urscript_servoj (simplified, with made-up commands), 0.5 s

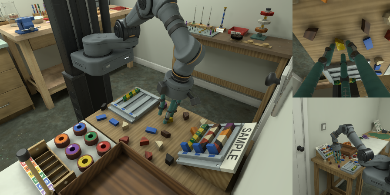R joints -46 66 50 78 -27 75 109, 528 -49 26, -21 -3 -98, 54 -84 -9, 38. Torso joints 732. Base. Camera 829 -522 531, -52 61 -59, 76 64 -1
servoj([-0.8052, 1.1548, 0.8678, 1.3551, -0.4763, 1.3075, 1.9058])
rq_move(179)
set_torso([0.732])
set_base([0.000, 0.000, 0.0000])

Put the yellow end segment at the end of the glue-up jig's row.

servoj([-0.8055, 1.1555, 0.8679, 1.3555, -0.4757, 1.3064, 1.9060])
rq_move(208)
